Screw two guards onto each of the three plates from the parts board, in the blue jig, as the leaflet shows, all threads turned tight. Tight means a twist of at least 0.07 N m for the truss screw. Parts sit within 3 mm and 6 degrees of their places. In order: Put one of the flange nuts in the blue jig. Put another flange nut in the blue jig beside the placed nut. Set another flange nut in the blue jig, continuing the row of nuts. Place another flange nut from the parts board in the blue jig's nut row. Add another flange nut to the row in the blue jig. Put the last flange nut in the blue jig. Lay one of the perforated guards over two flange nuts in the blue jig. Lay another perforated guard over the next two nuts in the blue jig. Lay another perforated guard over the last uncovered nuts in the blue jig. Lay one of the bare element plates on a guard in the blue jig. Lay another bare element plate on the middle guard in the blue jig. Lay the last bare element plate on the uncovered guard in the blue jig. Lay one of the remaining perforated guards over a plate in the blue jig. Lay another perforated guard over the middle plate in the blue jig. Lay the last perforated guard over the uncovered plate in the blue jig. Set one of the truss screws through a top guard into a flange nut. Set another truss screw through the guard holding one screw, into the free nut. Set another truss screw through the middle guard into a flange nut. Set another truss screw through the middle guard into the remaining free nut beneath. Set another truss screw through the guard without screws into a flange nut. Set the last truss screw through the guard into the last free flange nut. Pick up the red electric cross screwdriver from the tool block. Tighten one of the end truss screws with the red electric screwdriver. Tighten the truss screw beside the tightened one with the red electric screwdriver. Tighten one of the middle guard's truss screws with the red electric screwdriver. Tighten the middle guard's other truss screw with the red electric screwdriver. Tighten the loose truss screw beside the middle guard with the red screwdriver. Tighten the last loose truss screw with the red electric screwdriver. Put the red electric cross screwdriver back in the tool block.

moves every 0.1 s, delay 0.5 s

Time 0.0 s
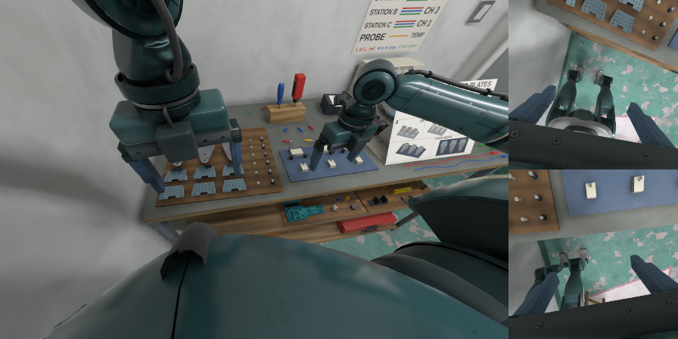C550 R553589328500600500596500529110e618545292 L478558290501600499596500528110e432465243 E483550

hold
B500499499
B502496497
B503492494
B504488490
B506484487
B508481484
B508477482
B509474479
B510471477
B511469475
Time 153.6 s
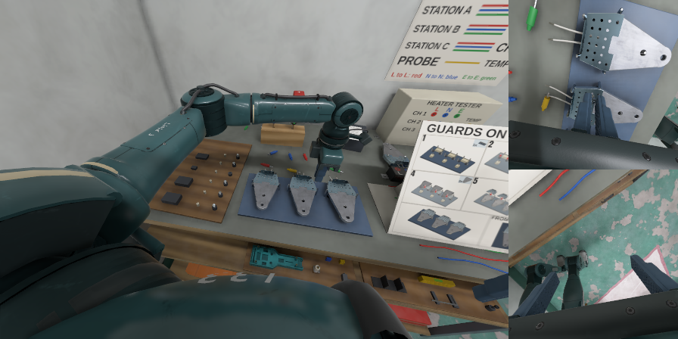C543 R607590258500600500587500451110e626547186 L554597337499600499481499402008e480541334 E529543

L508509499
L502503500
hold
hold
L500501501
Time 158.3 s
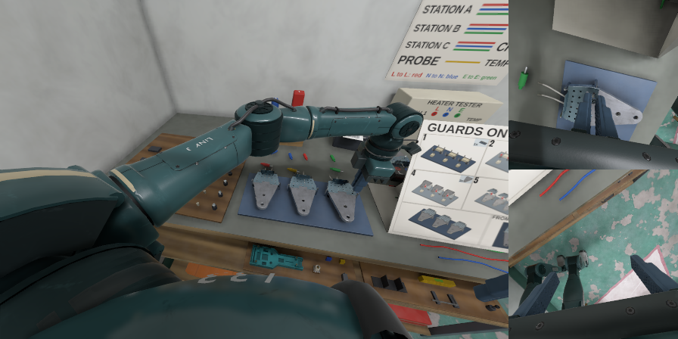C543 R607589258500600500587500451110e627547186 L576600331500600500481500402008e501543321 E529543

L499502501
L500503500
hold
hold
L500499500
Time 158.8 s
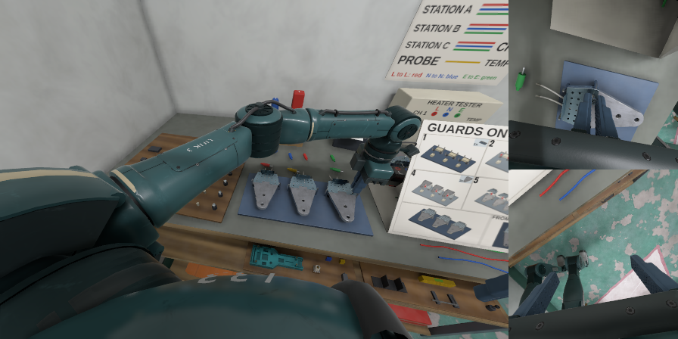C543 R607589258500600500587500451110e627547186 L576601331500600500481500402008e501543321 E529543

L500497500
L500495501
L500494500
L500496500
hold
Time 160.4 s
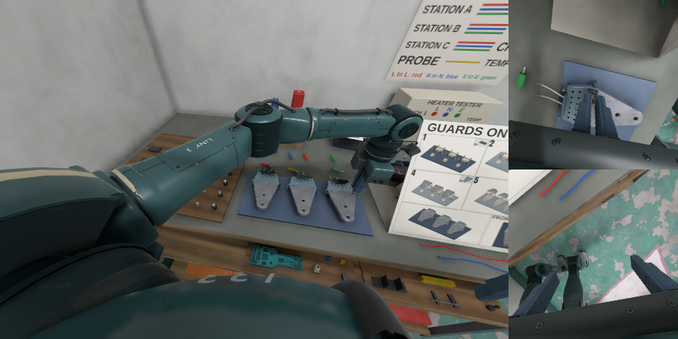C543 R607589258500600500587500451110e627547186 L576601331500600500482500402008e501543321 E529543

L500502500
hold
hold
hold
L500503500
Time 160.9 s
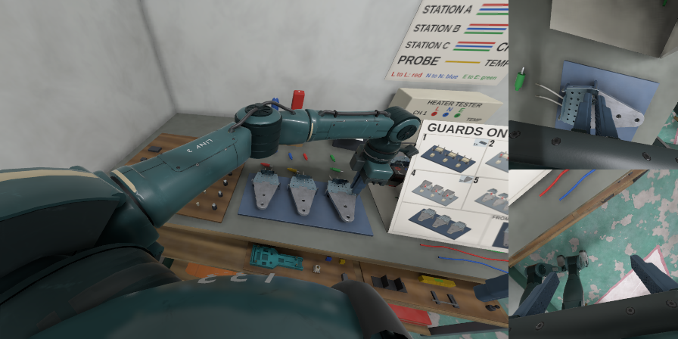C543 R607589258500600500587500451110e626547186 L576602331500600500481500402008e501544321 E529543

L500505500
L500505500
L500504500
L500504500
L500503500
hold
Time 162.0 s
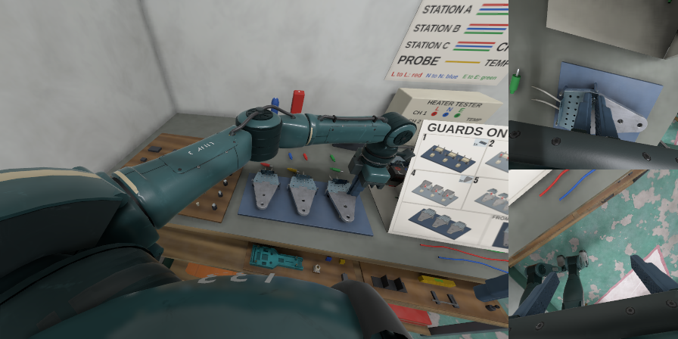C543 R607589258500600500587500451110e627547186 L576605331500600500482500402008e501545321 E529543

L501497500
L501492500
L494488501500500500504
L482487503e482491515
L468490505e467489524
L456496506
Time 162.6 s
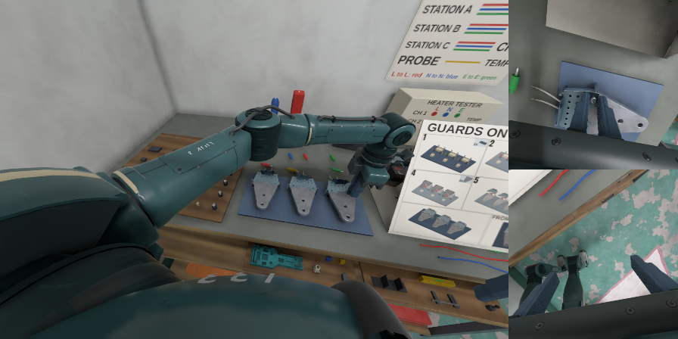C543 R607589258500600500587500451110e627547186 L576604331500600500482500402014e501545321 E529543

L449499508499501500500
L447500508
L446501508
L448501507500501501500
L447500508e449497508
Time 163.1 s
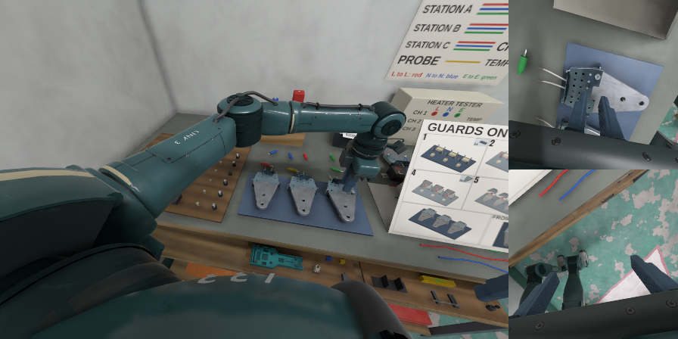C543 R607589258500600500587500451110e626547186 L563599333500600500482500402018e487541331 E529543

L447500508e448498503
L446500508e448498500
L447501508499501501500
L447501508
L447501508
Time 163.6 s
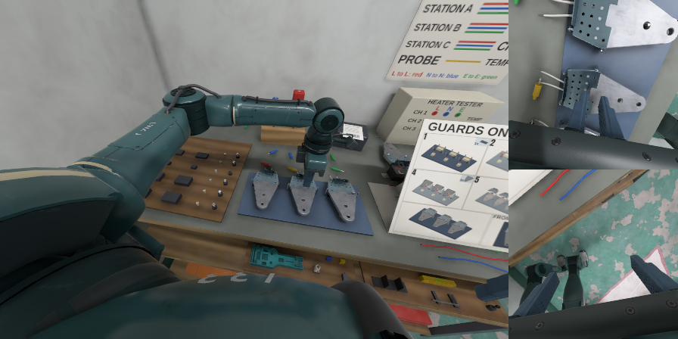C543 R607589258500600500587500451110e626547186 L534599338500600500480501402018e458541339 E529543

L447500508
L447500508500501501500
L449501508
L451502508
L460507506500501500500
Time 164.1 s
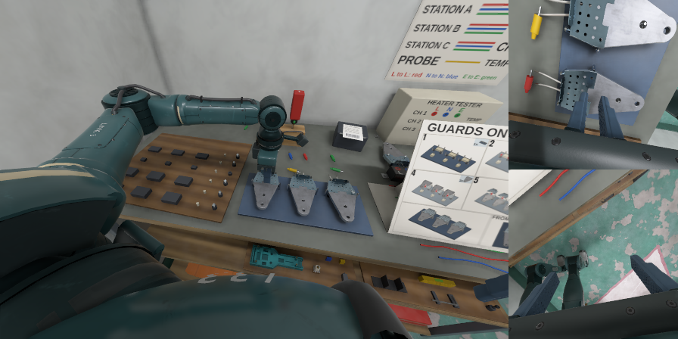C543 R607589258500600500587500451110e627547186 L504599343500600500479500402018e429541336 E529543

L476514504
L490514502e494499496
L498507501
L500501500
hold
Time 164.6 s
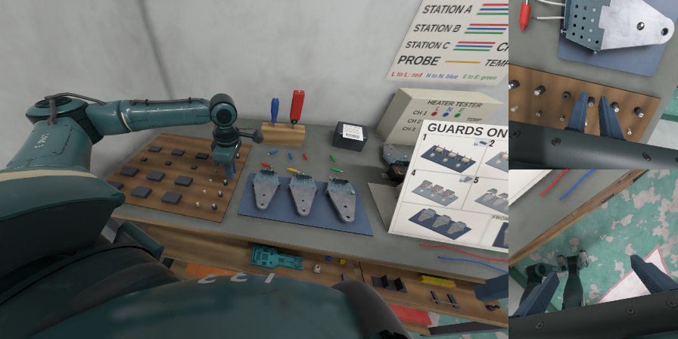C543 R607589258500600500587500451110e627547186 L478601347500600500478500403018e406542324 E529543

hold
L500505500
L500509500
L500508500
L500506500
hold
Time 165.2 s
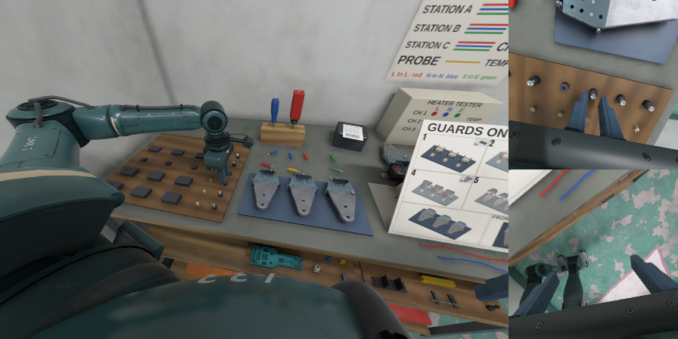C543 R607589258500600500587500451110e627547186 L475604347500600500477500403018e404542323 E529543

L500501500
L500500500500500500482
hold
hold
hold
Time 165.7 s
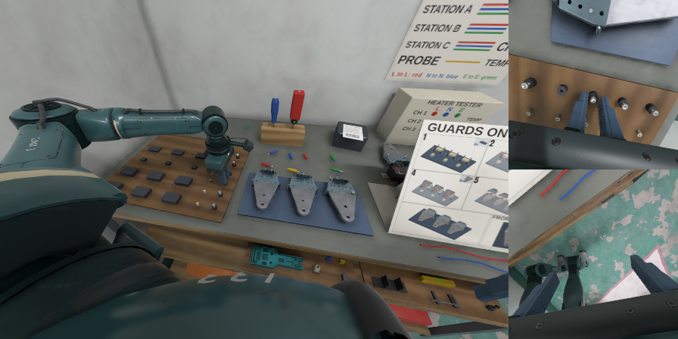C543 R607589258500600500587500451110e627547186 L475608347500600500477500403018e404543323 E529543

hold
hold
L500491500
L501480500
L507474499
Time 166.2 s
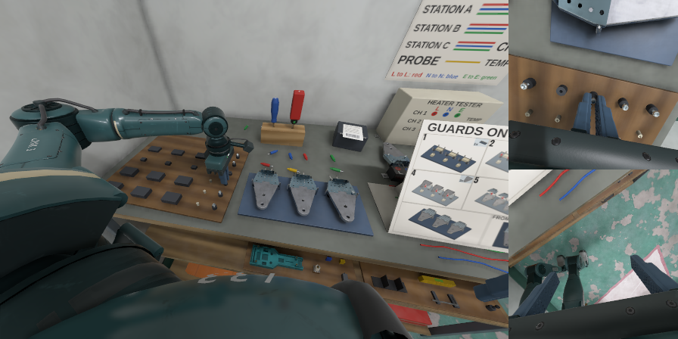C543 R607589258500600500587500451110e627547186 L475608347500600500477500403008e404543323 E529543

L516474498
L531483496500499500500
L545493493
L551499493
L552500492e548497521
L552500492e549497518
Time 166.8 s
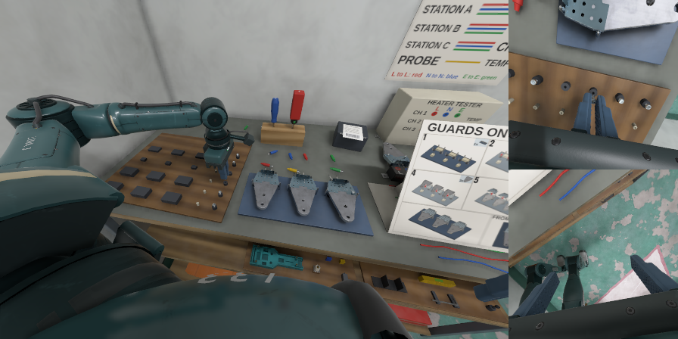C543 R607589258500600500587500451110e627547186 L477599347500600500477500403008e406541324 E529543

L552500493500499499500e549499514
L551500493e550501510
L551500492e549501507
L552499492e550500503
L551500493500499500500e550499499
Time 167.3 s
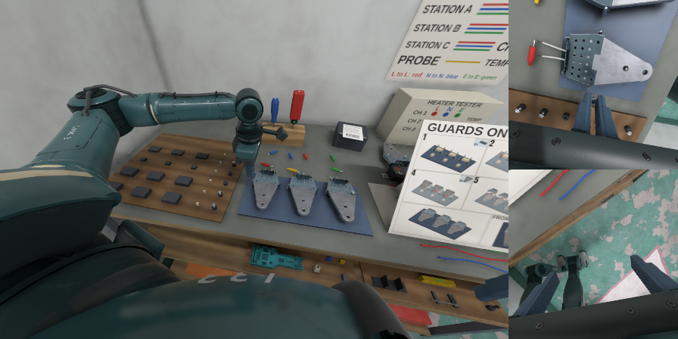C543 R607590258500600500587500451110e627547186 L502596343499600500478500402008e430540336 E529543

L550500493e549499495
L551500492501499499500e548500492
L550500492e548501489
L547501493e546499484
L533507496e533503488
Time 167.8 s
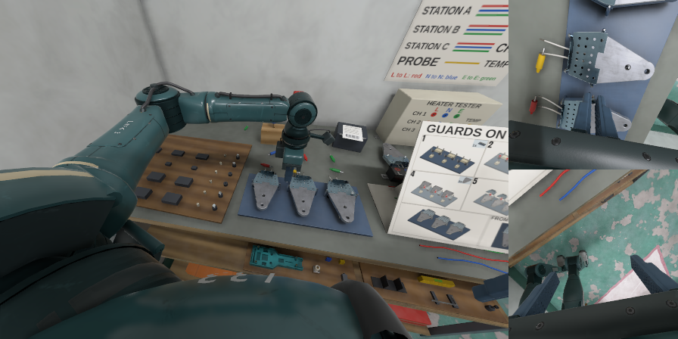C543 R607590258500600500587500451110e626547186 L531597339500600499479499402008e459541339 E529543

L518511499
L507508500
hold
hold
L499500501
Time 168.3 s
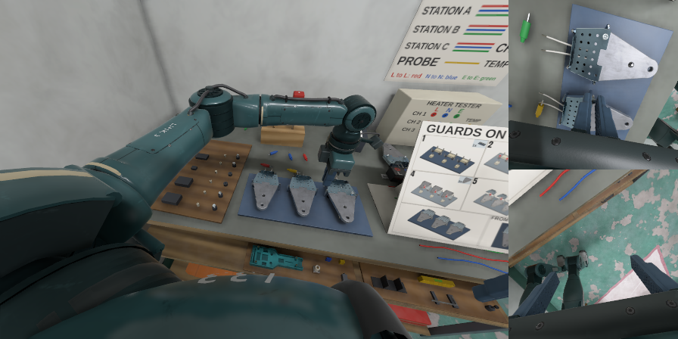C543 R607589258500600500587500451110e626547186 L559597334499600500481500402008e484540332 E529543

hold
hold
L500501501
L499502501
L499503501
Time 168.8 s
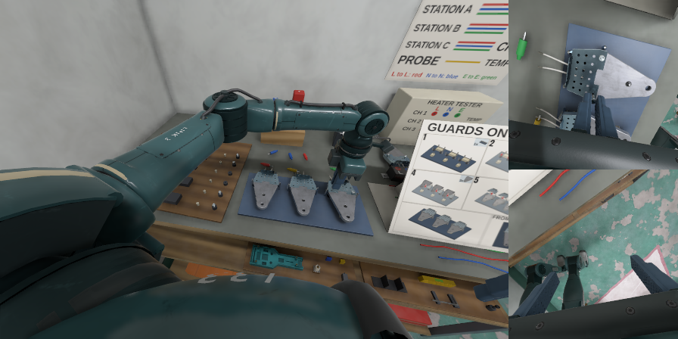C543 R607589258500600500587500451110e627547186 L561599334500600500481500402008e485541332 E529543

L500503500
L500505500
L500506500
hold
hold
L500501500
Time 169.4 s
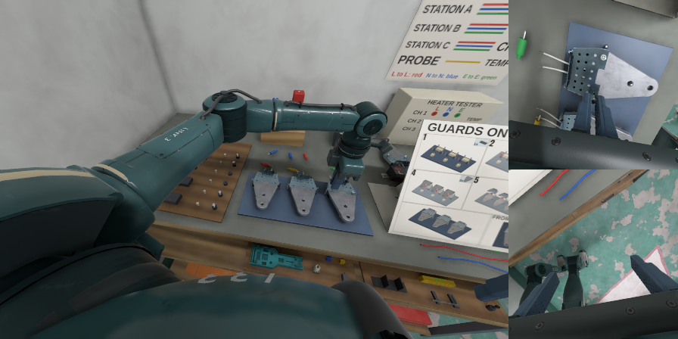C543 R607589258500600500587500451110e627547186 L561601334500600500481500402008e485542332 E529543

L500498500
L500495500
L500494500
hold
hold
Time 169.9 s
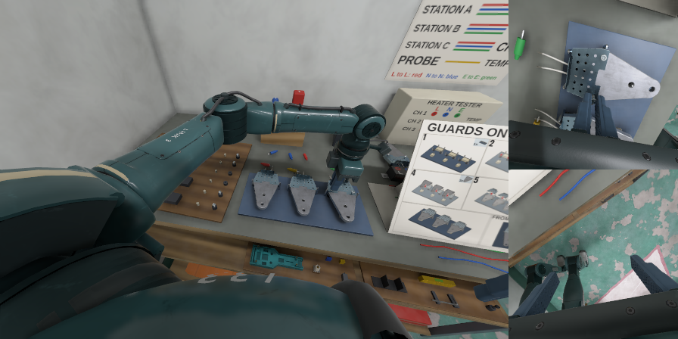C543 R607589258500600500587500451110e627547186 L561601334500600500481500402008e485543332 E529543

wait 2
L500501500
L500502499
L500503499
L500505500
L500506500
L500504500
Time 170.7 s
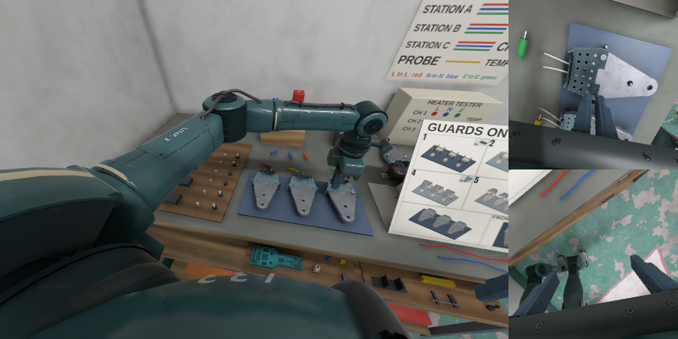C543 R607589258500600500587500451110e627547186 L561600334500600500481500402008e485542332 E529543

hold
hold
L500503500
L500506500
L500506500
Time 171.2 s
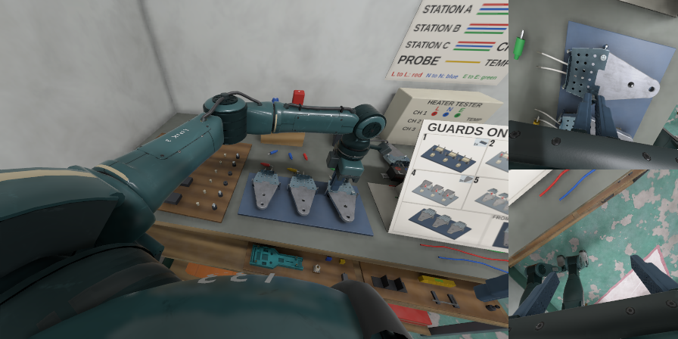C543 R607589258500600500587500451110e627547186 L561602334500600500481500402008e485543332 E529543

L500504500
L500503500
hold
L499501500
hold
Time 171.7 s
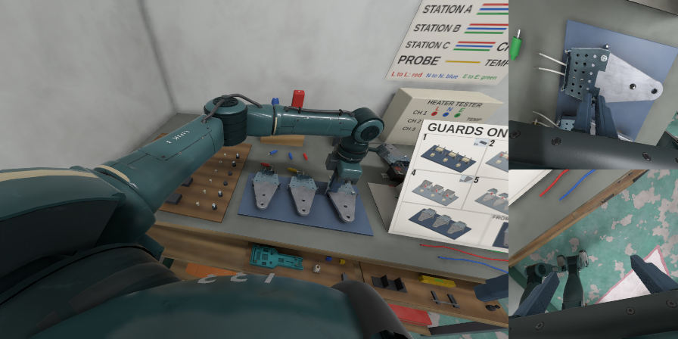C543 R607589258500600500587500451110e626547186 L561604334500600500481500402008e485544331 E529543

hold
L499501500500500501510
L499501500500500501506
L500501500
hold
L501497500
L501492500
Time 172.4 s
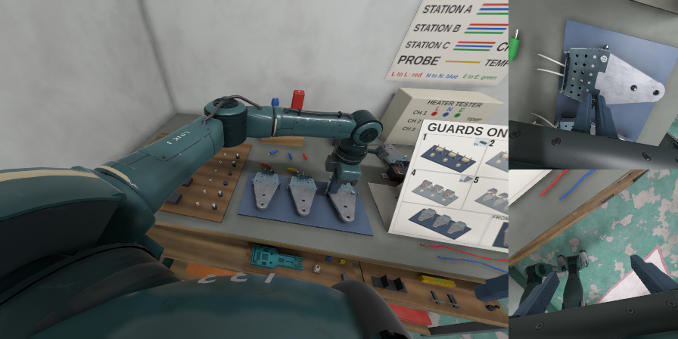C543 R607589258500600500587500451110e626547186 L561605334501600500481500402008e485544331 E529543

L494488500500500499504
L483486500
L469490501
L457496500e458494514
L450499500
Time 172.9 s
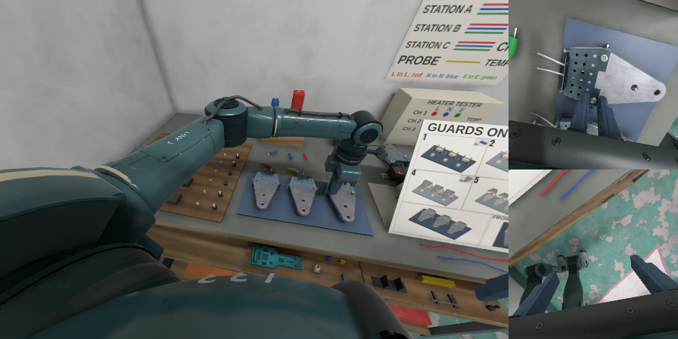C543 R607589258500600500587500451110e627547186 L561604334500600500481500402014e486544331 E529543

L447500500499501501500
L446501500
L447501500
L447500500
L447500500e448497494
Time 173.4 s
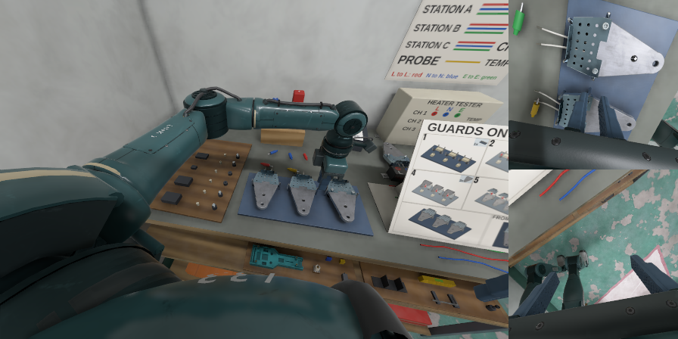C543 R607589258500600500587500451110e626547186 L545599334501600501481501402018e466541338 E529543

L448501500500501501500e449496489
L448501500
L447500500499501501500
L447500500
L449501500
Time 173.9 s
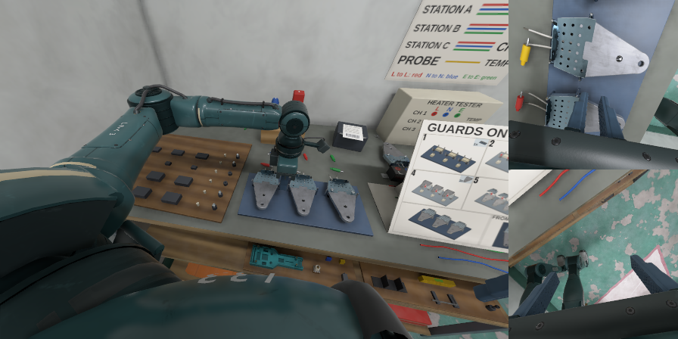C543 R607590258500600500587500451110e627547186 L516599335501600500480500402018e437541338 E529543

L450503501500501500500
L461507501
L478514500
L491514500
L497507500
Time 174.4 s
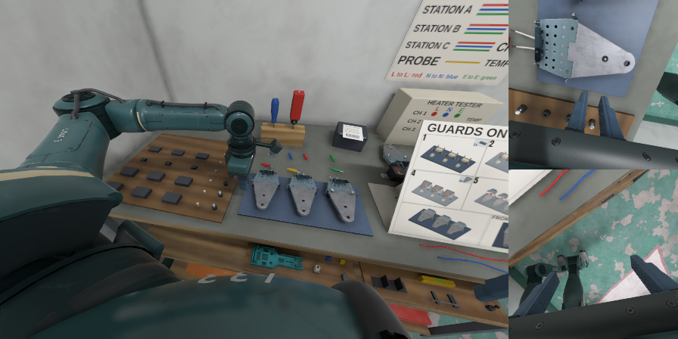C543 R607590258500600500587500451110e627547186 L487599335500600500478500402018e409541326 E529543

hold
hold
hold
hold
L501500500
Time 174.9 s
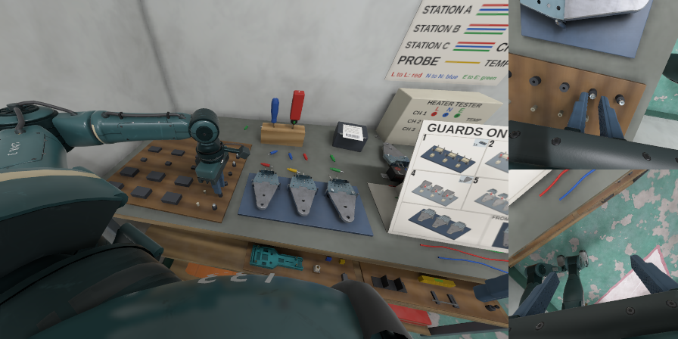C543 R607590258500600500587500451110e626547186 L472605335500600500478500403018e399543318 E529543

hold
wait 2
L500504500
L500508501
L499509501
L499507500
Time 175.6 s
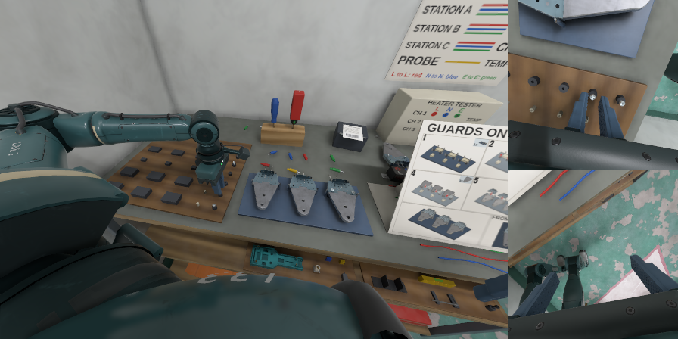C543 R607590258500600500587500451110e626547186 L473604335500600500478500403018e399543318 E529543

hold
hold
L501500500500500500482
hold
L500500500
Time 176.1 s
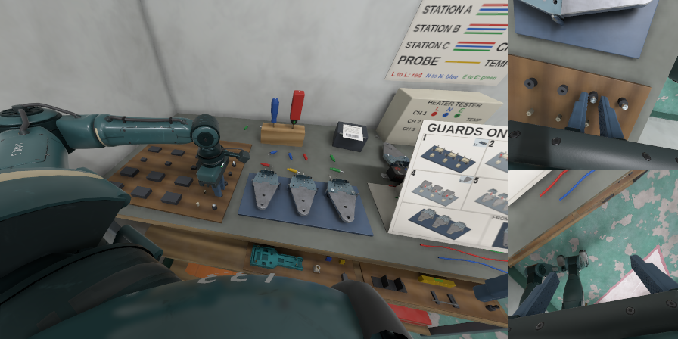C543 R607590258500600500587500451110e627547186 L472608335500600500478500403018e399543318 E529543

hold
hold
hold
L500490500
L501480500
L507475500
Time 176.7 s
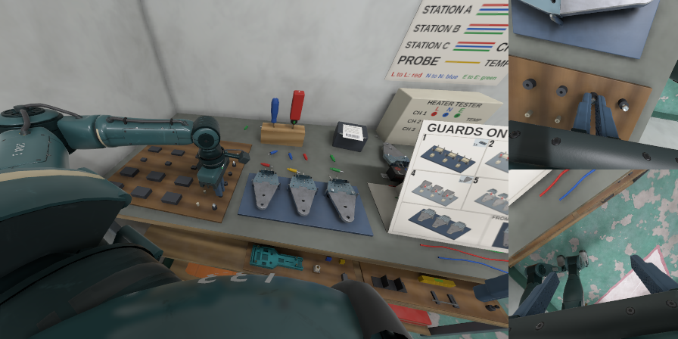C543 R607590258500600500587500451110e627547186 L472608335500600500478500403008e399543319 E529543

L516475500e512492512
L531483501e527493523
L545493502500499500500e541497528
L552499502e549499530
L552500501500499500500e548498525
L551500501e549499521
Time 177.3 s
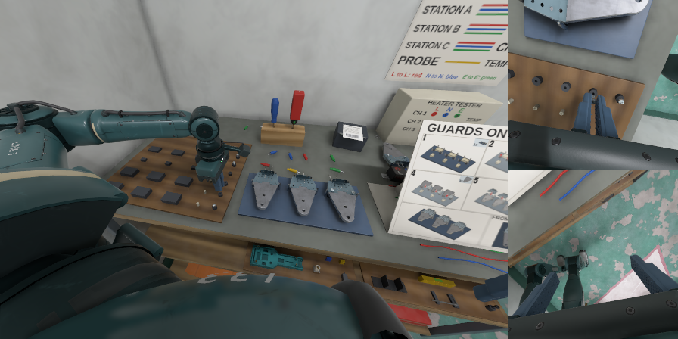C543 R607590258500600500587500451110e627547186 L475600335500600500478500403008e402541321 E529543

L551500501e550500516
L551500501500499499500e549499512
L551500501
L552499502
L551500502501499499500
